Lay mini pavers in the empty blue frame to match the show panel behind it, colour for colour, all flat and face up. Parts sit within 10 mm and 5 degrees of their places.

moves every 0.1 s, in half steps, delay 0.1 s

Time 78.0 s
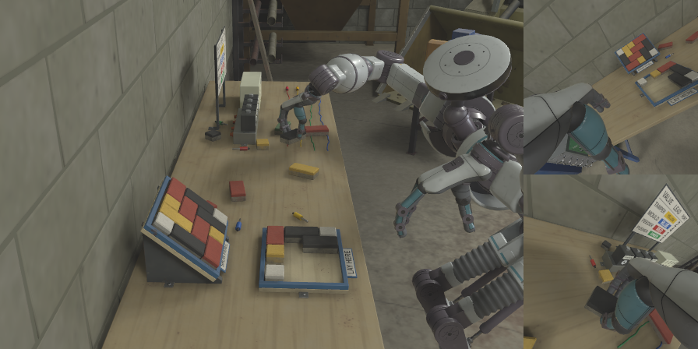C525 R529701769500600500425500566043t522526653i530589654m506589654e626657839 L592654516501600500600499503119t521514652i530370654m506370654e699677505

R501496385500464500500e443476472
R501496385498464499500e441476469
R501498385498464499500e441480469
R501496385498464499500e439478464
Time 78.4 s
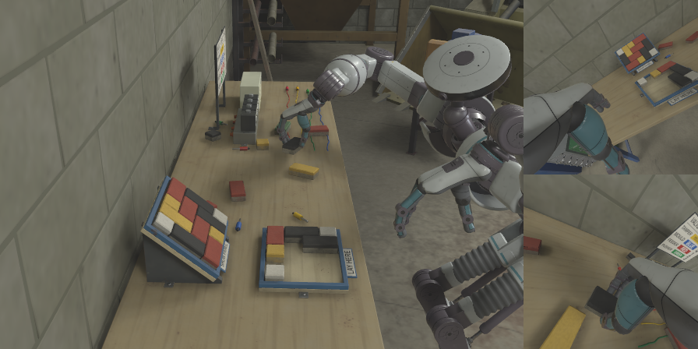C525 R529701746500600501410500544043t522526653i530589654m506589654e614653834 L592654516501600500600499503119t521514652i530370654m506370654e698677505

R501496385498464499500e439474459
R501496385498462499500e437478454
R500496387497462501500e440482453
R500496387497464501500e438482450
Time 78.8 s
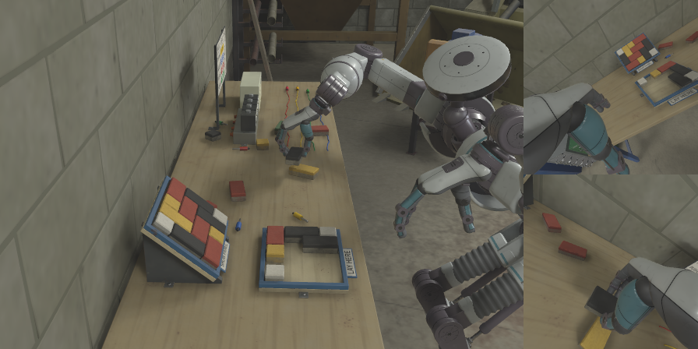C525 R529701722500600501402500519043t522526653i530589654m506589654e601648825 L592654516501600500600499503119t521514652i530370654m506370654e698678505

R500498387500464500500e434484444
R501496385500464500500e435486442
R501498385498464499500e439486440
R500496387497464501500e443486439
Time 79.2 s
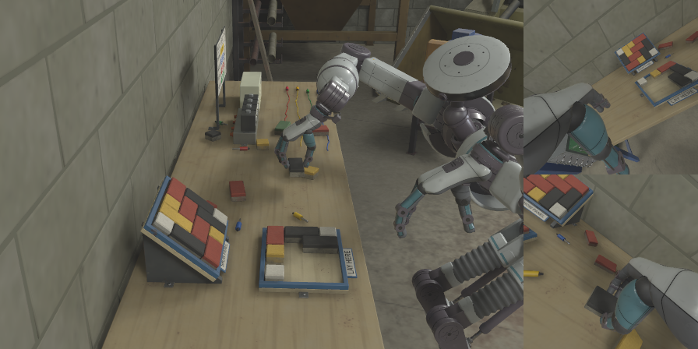C525 R529701699500600501400500494043t522526653i530589654m506589654e587644813 L592654516501600500600499503119t521514652i530370654m506370654e698678505

R500496387497464501500e444490437
R500496387497464501500e445492434
R498496386498464499500e445496429
R498496386498464499500e447500426
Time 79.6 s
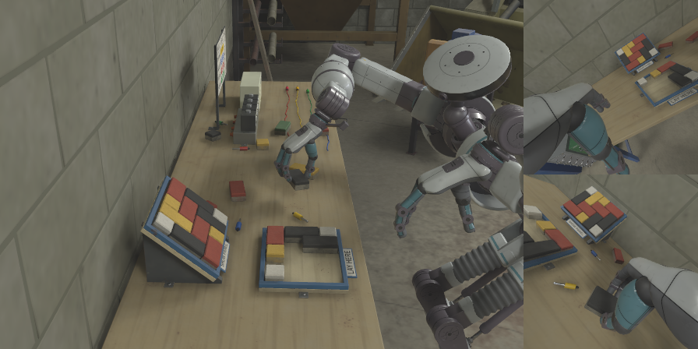C525 R529701675500600501405500468043t522526653i530589654m506589654e575642800 L592654516501600500600499503119t521514652i530370654m506370654e698677505

R499496384498464499500e449500424
R500496387497464501500e453498420
R500496387499464502500e455502420
R500496387497464501500e457510417
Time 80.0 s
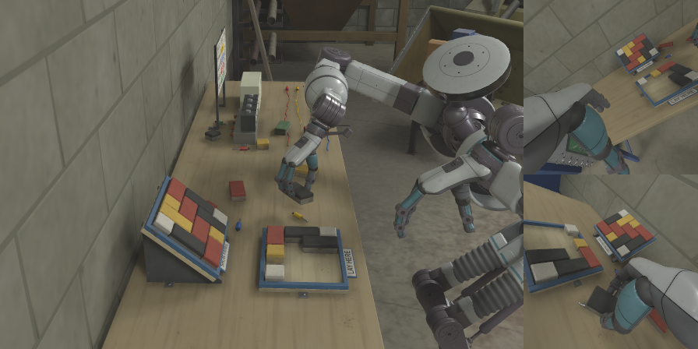C525 R529701652500600501416501445043t522526653i530589654m506589654e564641783 L592654516501600500600499503119t521514652i530370654m506370654e698677505

R498498386497464501500e461510418
R498494386497464501500e465506414
R498496386499464502500t500521495e466512410
R500496387498464499500e469518409
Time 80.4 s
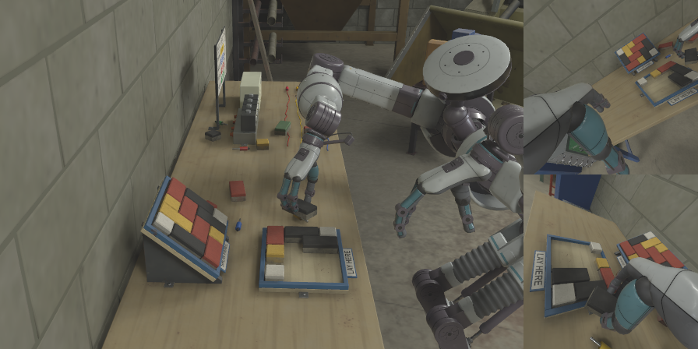C525 R529701628500600501434501425043t522526653i530589654m506589654e556642765 L592654516501600500600499503119t521514652i530370654m506370654e698677505

R498496386498464499500e472520406
R498492386497464501500e476520401
R500498387499464502500e480524398
R498496386497464501500e484528398
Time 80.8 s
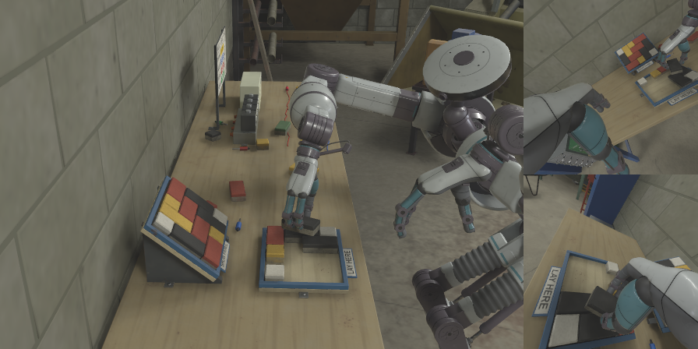C525 R529701605500600501455501411043t521526653i530588654m506589654e550646745 L592654516501600500600499503119t521514652i530370654m506370654e698677505

R500498387498464499500e488534393
R498500391499466502500e494536391
R499502393499466502500e500536392
R500504407497470501500e504530402
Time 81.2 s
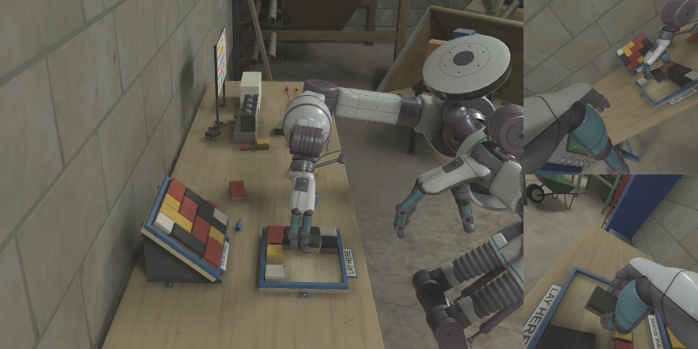C525 R528702582500600501480501402043t521526653i530588654m506589654e547653722 L592654516501600500600499503119t521514652i530370654m506370654e698677505

R501506425498476499500e508524419
R499506445499484502500
R500506463499488502500
R501502481
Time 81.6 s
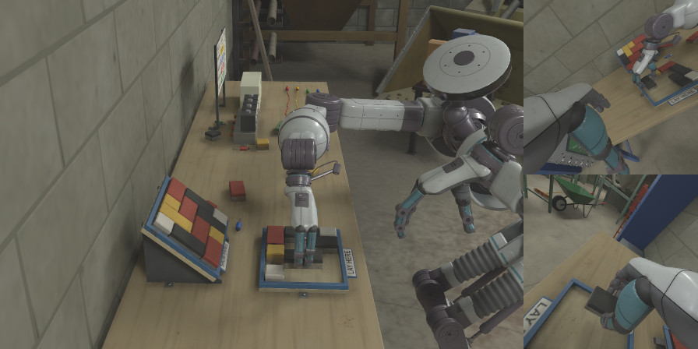C525 R528704567500600501496501400043t521526653i530588654m506589654e549658704 L592654516501600500600499503119t521514652i530370654m506370654e699677505

hold
hold
hold
R500496500t502521495
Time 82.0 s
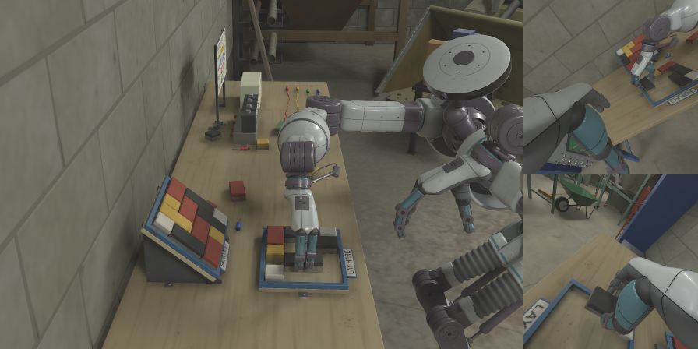C525 R529704565500600500497500400043t521526653i530588654m506589654e549660701 L592654516501600500600499503119t521514652i530370654m506370654e699677505

hold
R500502500
R500508500500498500500
R500514500
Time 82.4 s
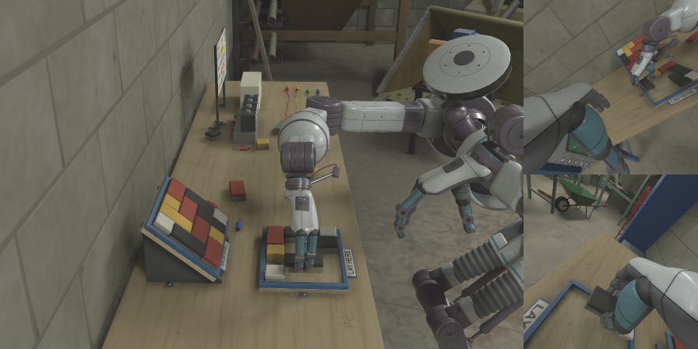C525 R528705565500600500497500400043t522526653i530589654m506589654e549660701 L592654516501600500600499503119t521514652i530370654m506370654e699677505

R500516500
R502522501
R502526501
R502526501
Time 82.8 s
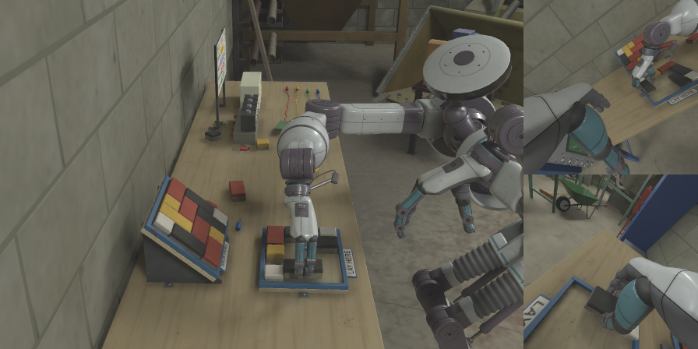C525 R528710565500600500498500400043t522526653i530589654m506589654e549663701 L592654516501600500600499503119t521514652i530370654m506370654e699677505

R500522500e499510502
R500514500e499506502
Re500498500
hold
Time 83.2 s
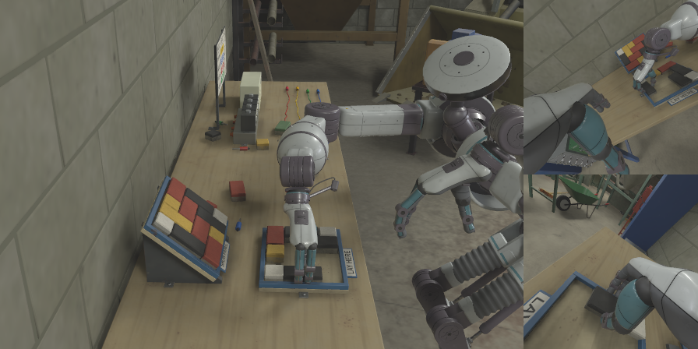C525 R528714565500600500498500400043t522526653i530589654m506589654e549666701 L592654516501600500600499503119t521514652i530370654m506370654e698678505

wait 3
R500500500t501511498i500493499m500496499
R500498500t499500500i500499500m500499500
Rt500499500i500501500m500501500
R500494500i500501500
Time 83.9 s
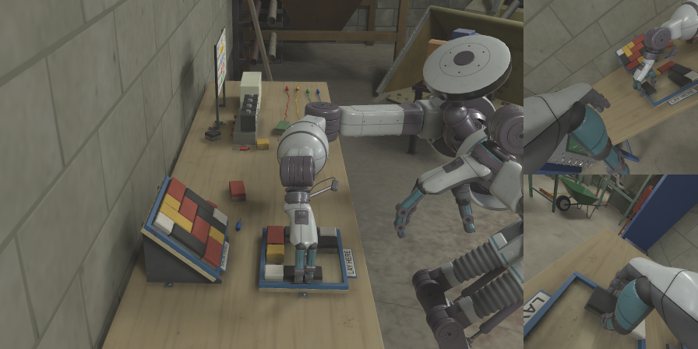C525 R528714565500600500498500400045t522524653i530589655m506589655e549666701 L592654516501600500600499503119t521514652i530370654m506370654e698677505

R500486500t500501500i500501500m500502500
R501476503t500500499i500501500
R504462512500502500500t500496500i500505500m500505500
R504452528500504500500t500492500i500508500m500508500e497468529
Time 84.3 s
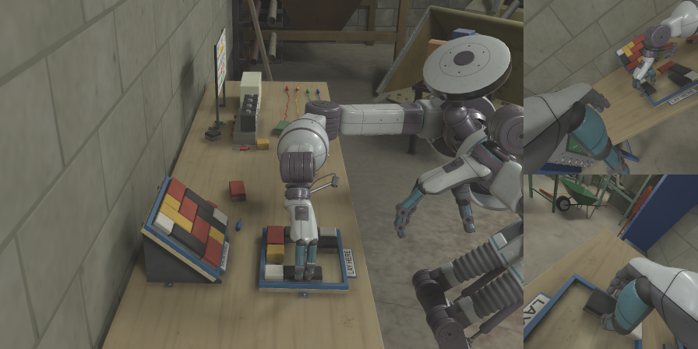C525 R529711565500600500498500400047t522524653i530591655m506591655e549664701 L592654516501600500600499503119t521514652i530370654m506370654e698677505

R505458561500510500500t500490500i500511500m500510500e492464566
R508474590499514497500t500489500i500511500m500511500e489468598
R510490610499516497500t500489500i500511500m500511500
R511496618501518498500t500489500i500511500m500511500
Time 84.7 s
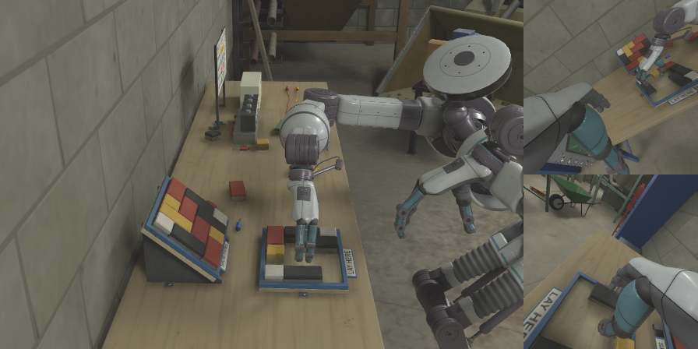C525 R530703582500600499489499401075t521510653i530605655m506606655e547657720 L592654516501600500600499503119t521514652i530370654m506370654e699677505

R511502618501518498500t500489500i500511500m500511500e503486623
R512500616501518498500t500489500i500511500m500511500e509480617
R512500616501518498500t500489500i500511500m500511500e515480613
R512500616503518499500t500491500m500509500e520490613
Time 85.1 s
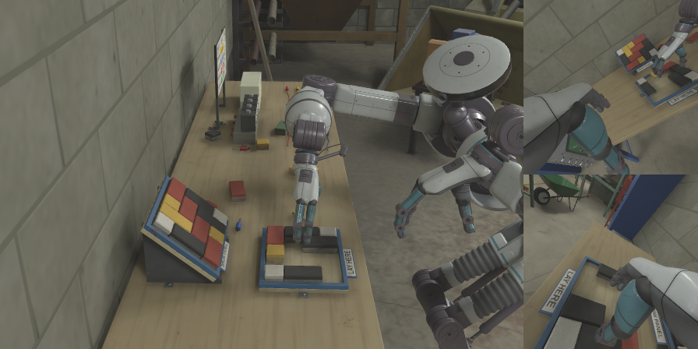C525 R533703603500600499477499403100t521498653i530618655m506618655e548654739 L592654516501600500600499503119t521514652i530370654m506370654e698678505

R512502616503516499500i500505500e525492610
R512500616501516498500e532494611
R510500615501518498500e538490611
R512500616501518498500e543494609
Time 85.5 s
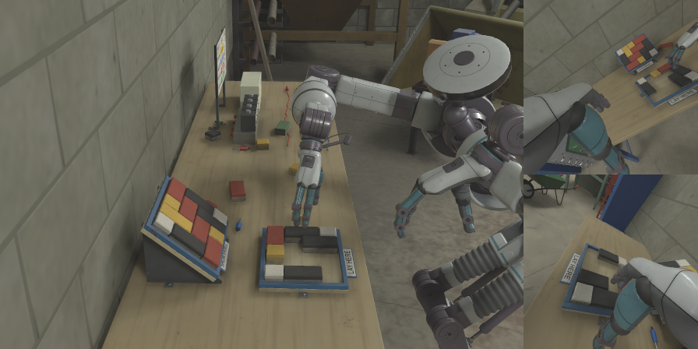C525 R535703627500600499466499406114t521491653i530625655m505625655e553652763 L592654516501600500600499503119t521514652i530370654m506370654e699677505

R512502616503518499500e547498604
R510500615503518499500e552500602
R510498615503518499500e559500603
R511500618501518498500e566504601
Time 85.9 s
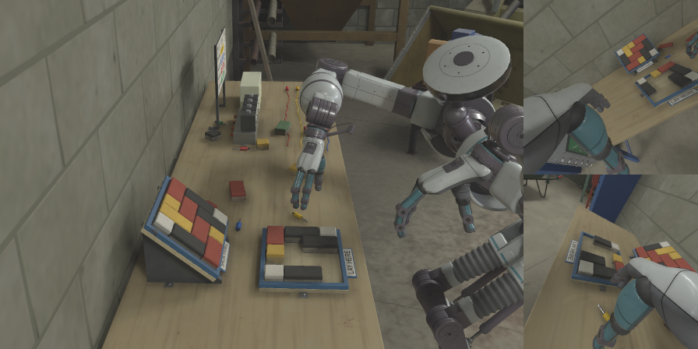C525 R538703651500600499453499411114t521491653i530625655m505625655e563652785 L592654516501600500600499503119t521514652i530370654m506370654e698678505

R512500616501518498500e571508599
R512500616503516499500e573512594
R510500615503516499500e581508591
R510500615500518500500
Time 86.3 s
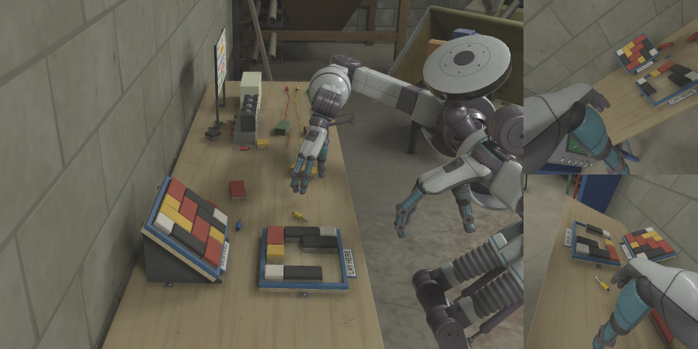C525 R540703675500600499443499418114t521491653i530625655m505625655e577654806 L592654516501600500600499503119t521514652i530370654m506370654e699677505

R510500615500518500500
R512498616503518499500
R512500616503518499500e601512570
R511500613503518499500
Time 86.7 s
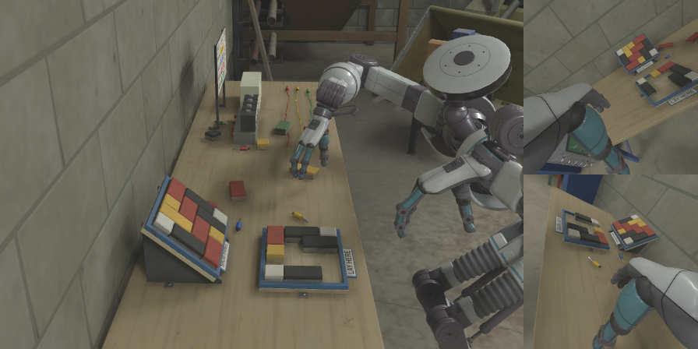C525 R543703699500600499433499426114t521491653i530625655m506625655e597658824 L592654516501600500600499503119t521514652i530370654m506370654e699677505

R511500613501518498500
R512500616501518498500
R511500618502518501500
R510498615502518501500
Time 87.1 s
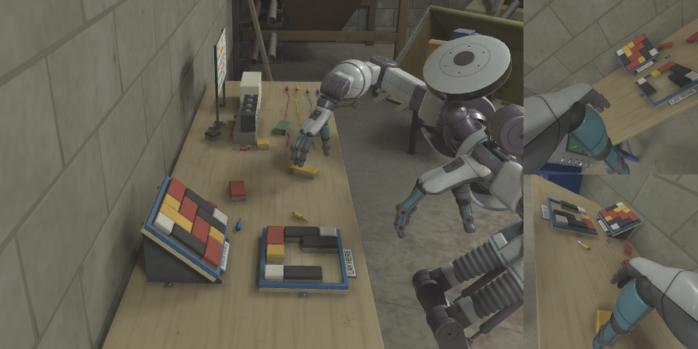C525 R545703722500600499424499435114t521491653i530625655m505625655e619662837 L592654516501600500600499503119t521514652i530370654m506370654e698678505

R511498613501518498500
R511500613501518498500
R510502615503518499500
R512500616502518501500
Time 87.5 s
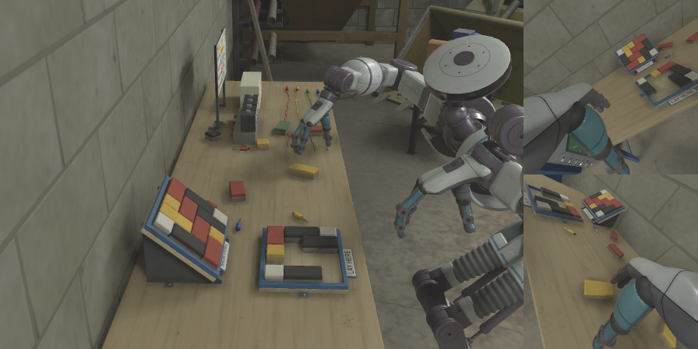C525 R548703746500600499416499446114t521491653i530625655m506625655e642667844 L592654516501600500600499503119t521514652i530370654m506370654e698678505

R512500616500518500500
R512500616501518498500
R512500616503518499500
R510502615503518499500
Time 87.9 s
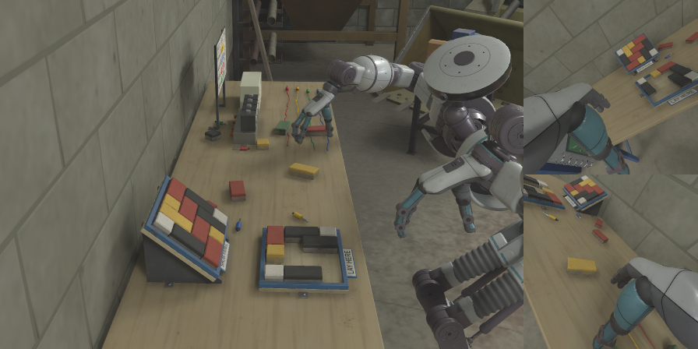C525 R550703770500600499410500457114t521491653i530625655m506625655e662671847 L592654516501600500600499503119t521514652i530370654m506370654e698678505

R510500615502518501500
R511500613500518500500
R513500614500518500500
R512502616502518501500
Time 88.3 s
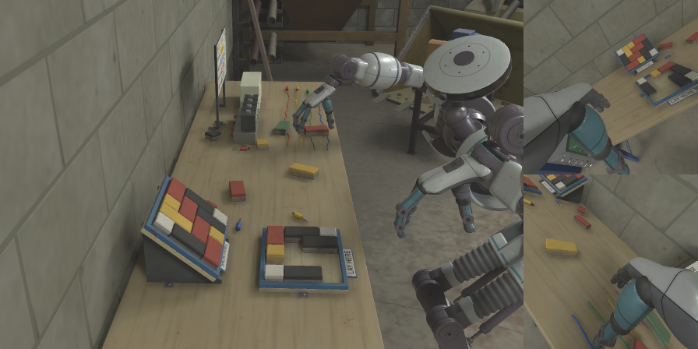C525 R553703794500600499405500469114t521491653i530625655m506625655e678673846 L592654516501600500600499503119t521514652i530370654m506370654e698678505

R511504613503516499500
R511510609503516499500
R510514595502516501500
R509516577502514501500
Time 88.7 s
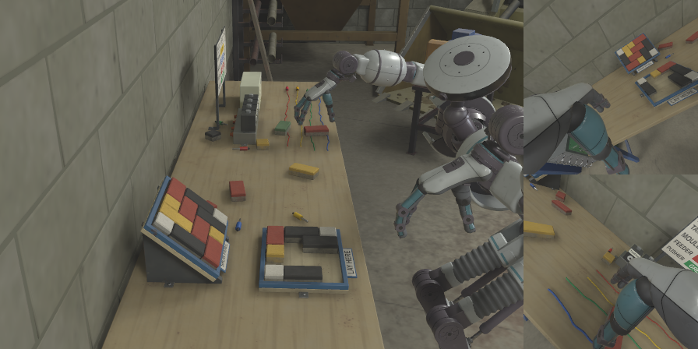C525 R555705817500600500402500480114t521491653i530625655m505625655e688672845 L592654516501600500600499503119t521514652i530370654m506370654e698678505

R507518555500508500500
R502516536500506500500
R500512520e491564501 Le501500498
hold
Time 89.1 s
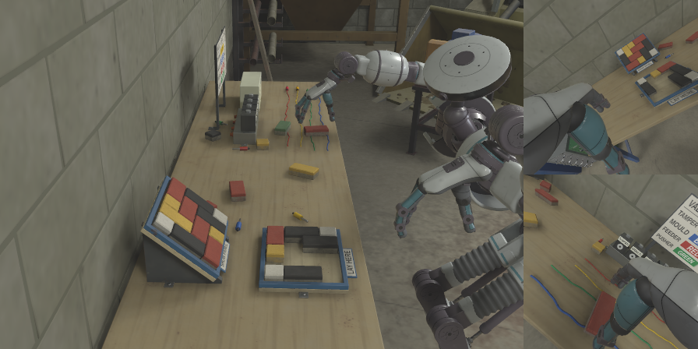C525 R556708827500600499401500487114t521491653i530625655m505625655e693672844 L592654516501600500600499503119t521514652i530370654m506370654e698678505

hold
hold
hold
hold
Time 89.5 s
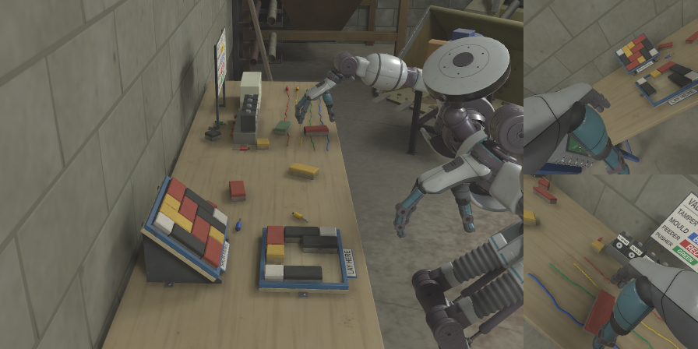C525 R556708828500600499401500487114t521491653i530625655m506625655e691680844 L592654516501600500600499503119t521514652i530370654m506370654e698677505

hold
R501518498t500504500i500497500m500497500
R503536497t500505500i500496500m500496500
R503544499t500505500i500496500m500496500
